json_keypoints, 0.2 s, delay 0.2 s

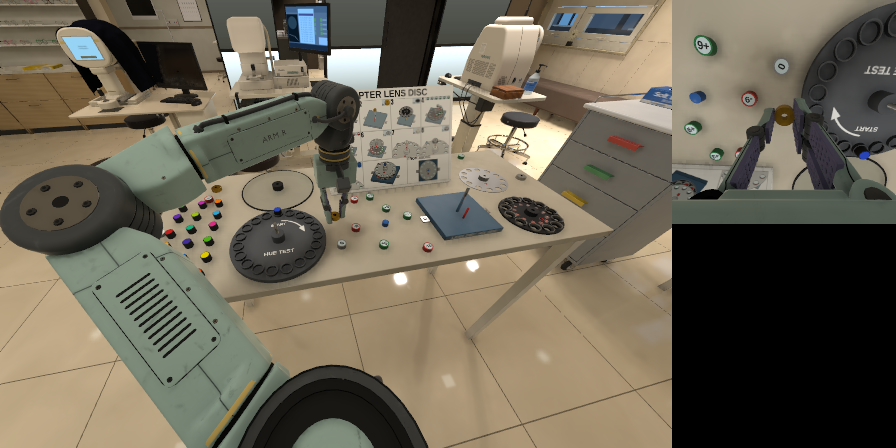R 666 -12 69, 0 0 -100, -20 98 -1, 23. Base. Camera 239 -2 435, 72 -2 -69, -3 -100 0
{"arm": {"points": [665.8, -11.2, 189.5, 670.6, -32.9, 69.6, 661.8, 9.3, 69.3]}, "base": [0.0, 0.0, 0.000]}

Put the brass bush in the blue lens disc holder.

{"arm": {"points": [586.2, 12.7, 240.9, 589.4, -4.1, 121.0, 582.6, 28.7, 120.9]}}
